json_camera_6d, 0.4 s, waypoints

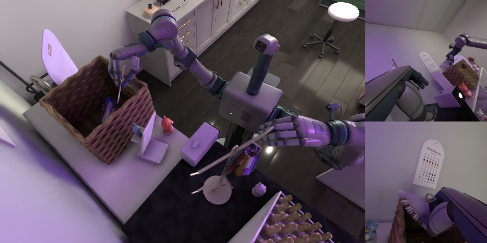R -192 -119 633, -27 89 35, -86 -6 -51, 1, tips 15 37 122, 20 54 121, 4 52 123, -12 48 120, -28 50 106. L 235 32 562, -73 28 62, 68 33 65, 50, tips 15 -15 122, 21 -80 123, 4 -80 123, -13 -81 119, -28 -82 106. Camera 2111, -5 -50 -86
{"right": {"position": [-0.192, -0.119, 0.633], "rotation": [0.436, 0.443, -0.783, -0.858, -0.059, -0.511], "gripper": 0.001, "thumb": [0.015, 0.037, 0.122], "index": [0.020, 0.054, 0.121], "middle": [0.004, 0.052, 0.123], "ring": [-0.012, 0.048, 0.120], "little": [-0.028, 0.050, 0.106]}, "left": {"position": [0.235, 0.032, 0.562], "rotation": [0.026, -0.901, 0.434, 0.679, 0.335, 0.654], "gripper": 0.050, "thumb": [0.015, -0.015, 0.122], "index": [0.021, -0.080, 0.123], "middle": [0.004, -0.080, 0.123], "ring": [-0.013, -0.081, 0.119], "little": [-0.028, -0.082, 0.106]}}

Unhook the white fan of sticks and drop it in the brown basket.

{"right": {"position": [-0.243, -0.093, 0.678], "rotation": [0.243, 0.534, -0.810, -0.920, -0.137, -0.367], "gripper": 0.000, "thumb": [0.016, 0.050, 0.116], "index": [0.020, 0.046, 0.118], "middle": [0.005, 0.050, 0.122], "ring": [-0.012, 0.046, 0.119], "little": [-0.028, 0.051, 0.107]}, "left": {"position": [0.306, 0.077, 0.564], "rotation": [0.034, -0.901, 0.433, 0.677, 0.340, 0.653], "gripper": 0.050, "thumb": [0.015, -0.015, 0.122], "index": [0.021, -0.080, 0.123], "middle": [0.005, -0.080, 0.123], "ring": [-0.012, -0.081, 0.120], "little": [-0.028, -0.082, 0.107]}}
